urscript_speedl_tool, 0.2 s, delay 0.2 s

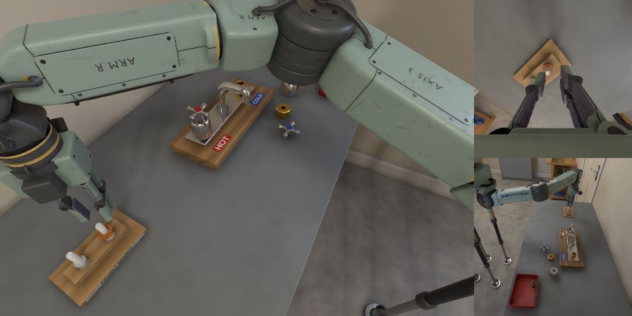R -255 368 203, 1 100 0, 95 -1 30, 27. Base. Camera 1243, -3 77 64, 100 3 0

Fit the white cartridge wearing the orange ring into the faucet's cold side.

speedl(in_tool([0.001, -0.001, 0.005, 0.00, 0.00, 0.00]), a=5)
rq_move(199)
set_base([0.000, 0.000, 0.00])
